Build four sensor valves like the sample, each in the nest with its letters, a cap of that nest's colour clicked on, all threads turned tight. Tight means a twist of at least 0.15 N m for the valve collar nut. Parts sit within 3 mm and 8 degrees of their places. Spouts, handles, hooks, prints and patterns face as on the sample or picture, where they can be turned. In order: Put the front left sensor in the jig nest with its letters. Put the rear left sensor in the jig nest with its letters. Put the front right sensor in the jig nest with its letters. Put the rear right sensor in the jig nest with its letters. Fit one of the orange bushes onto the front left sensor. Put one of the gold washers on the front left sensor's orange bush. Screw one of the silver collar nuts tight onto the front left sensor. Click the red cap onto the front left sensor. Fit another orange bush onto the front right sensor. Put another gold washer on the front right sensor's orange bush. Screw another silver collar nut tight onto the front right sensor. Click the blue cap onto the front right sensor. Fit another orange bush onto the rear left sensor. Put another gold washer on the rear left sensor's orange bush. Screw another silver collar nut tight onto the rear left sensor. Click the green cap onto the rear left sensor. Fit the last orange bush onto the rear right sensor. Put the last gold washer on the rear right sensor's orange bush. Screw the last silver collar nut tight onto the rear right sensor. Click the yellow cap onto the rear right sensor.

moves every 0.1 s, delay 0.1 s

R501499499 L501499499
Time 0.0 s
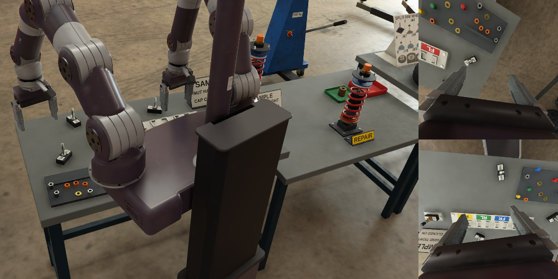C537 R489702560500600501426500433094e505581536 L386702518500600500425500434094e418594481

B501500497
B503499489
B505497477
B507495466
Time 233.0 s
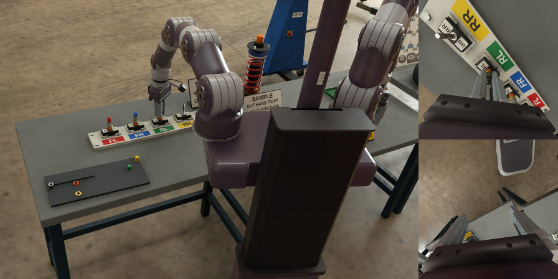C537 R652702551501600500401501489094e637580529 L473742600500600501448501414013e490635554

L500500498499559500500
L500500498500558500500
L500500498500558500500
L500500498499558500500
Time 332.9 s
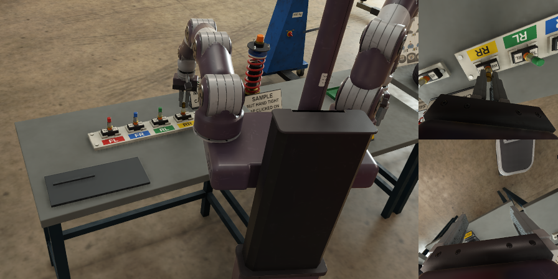C537 R652702550500600501401500489094e637580529 L496737612499600501400499506013e505636559

L500514498
L500509498
L500504498
L500500498
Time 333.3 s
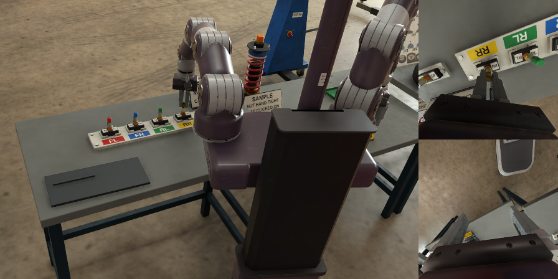C537 R652702551500600501401501489094e637580529 L496737612500600501400500506013e505635559

L500498498
L500497498
hold
hold
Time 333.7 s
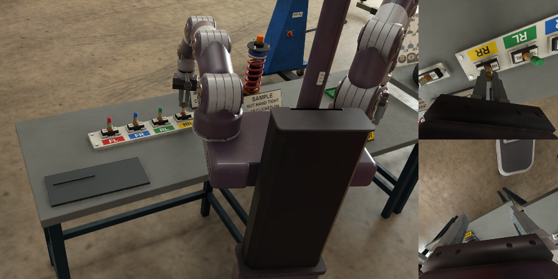C537 R652702552501600500401501489094e636580529 L496737612500600500400500506013e505634559

hold
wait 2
L499500499
L499501499
hold
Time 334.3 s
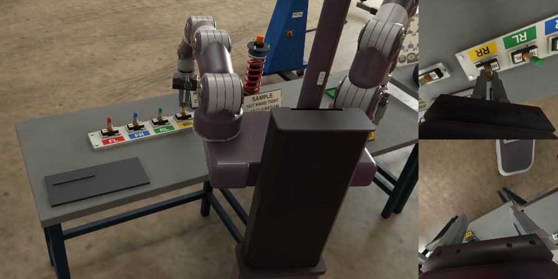C537 R652702551501600500401501489094e636580529 L496737612500600500400500506013e505634559

L500500499500500500514
hold
hold
hold
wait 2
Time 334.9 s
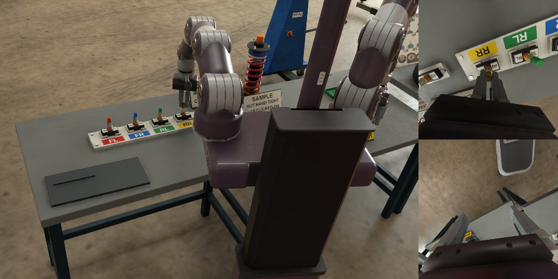C537 R652702551501600501401501489094e636580529 L496737612500600500400500506019e505634559

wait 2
L499498499
L500491497
L501481493
L502471481
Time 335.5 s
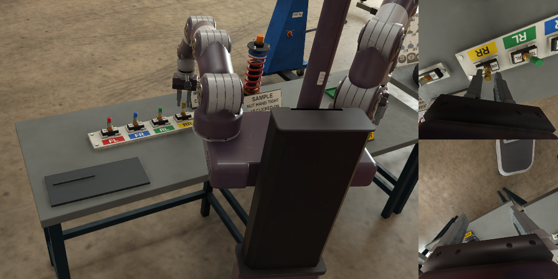C537 R652702551501600500401501489094e636580529 L496736611500600500400500506027e505633559

L504465470
L505465465
L504470467
L502480476
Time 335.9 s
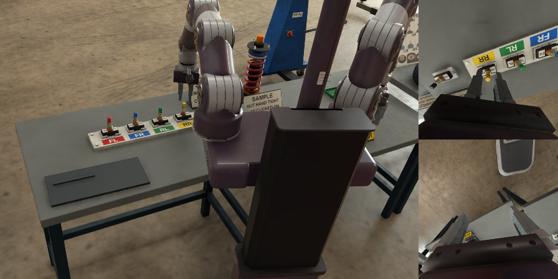C537 R652702551501600500401501489094e637580529 L497722601500600501400500506027e506615552

L501488486
L500494493
hold
hold
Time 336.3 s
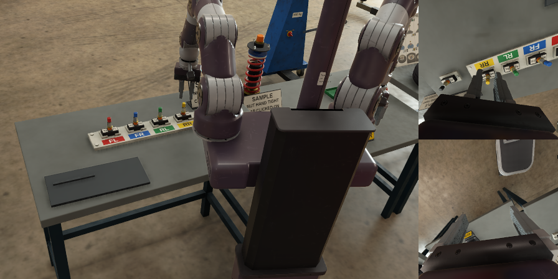C537 R652702551501600500401501489094e637580529 L498716594500600500400500506027e506607548

hold
hold
hold
hold
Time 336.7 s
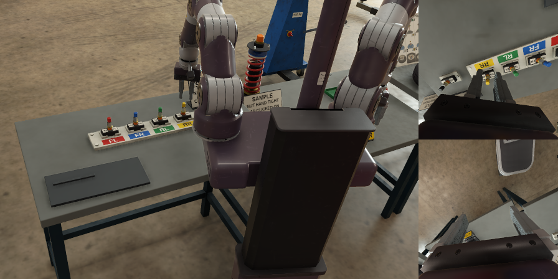C537 R652702551501600501401501489094e636580529 L498716594500600500400500506027e506607548

hold
hold
hold
hold
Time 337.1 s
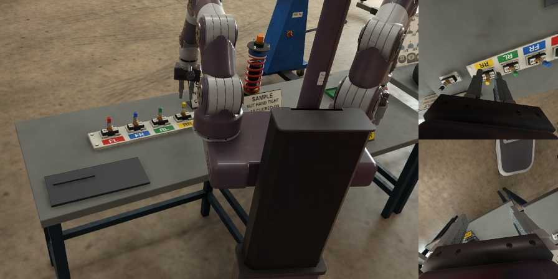C537 R652702551501600500401501489094e637580529 L498716594500600500400500506027e506607548

done
